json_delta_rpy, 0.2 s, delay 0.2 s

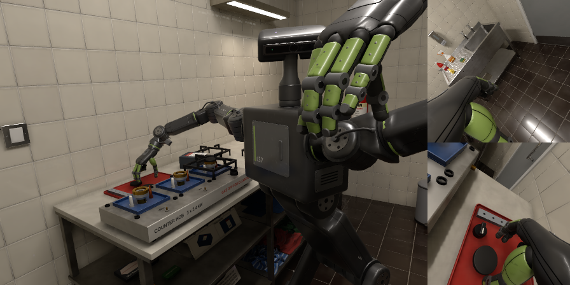R 310 -663 921, 0 0 -100, 98 18 0, 72, tips 15 4 125, 24 90 125, 6 90 126, -10 40 66, -22 39 59. L 324 426 1302, 0 0 -100, -100 0 0, 96, tips 15 12 123, 21 -106 124, 4 -106 125, -13 -107 122, -28 -104 102. Base. Camera 598 635 1350, -44 -87 -21, -88 46 -6

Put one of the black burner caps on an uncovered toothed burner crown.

{"right": {"position": {"x": 0.5, "y": -0.5, "z": -8.8}}}
